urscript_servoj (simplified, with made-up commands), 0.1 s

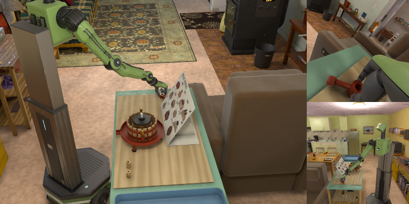R joints 20 22 36 -22 31, 527 -439 33, 5 -4 -100, 84 -54 7, 13, tips 15 28 124, 15 68 125, 7 44 66, -10 41 58. Torso joints 929. Base. Camera -1052 -1535 1292, 66 49 -57, 59 -81 -1
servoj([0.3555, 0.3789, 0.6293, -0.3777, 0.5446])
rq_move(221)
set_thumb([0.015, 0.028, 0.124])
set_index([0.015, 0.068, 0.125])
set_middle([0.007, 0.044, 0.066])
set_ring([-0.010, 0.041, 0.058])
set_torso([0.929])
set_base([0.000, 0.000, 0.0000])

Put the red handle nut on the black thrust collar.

servoj([0.3419, 0.3795, 0.6597, -0.3948, 0.5496])
rq_move(255)
set_thumb([0.021, 0.070, 0.103])
set_index([0.023, 0.024, 0.102])
set_middle([0.007, 0.044, 0.063])
set_ring([-0.010, 0.041, 0.057])
set_base([0.000, 0.000, 0.0004])
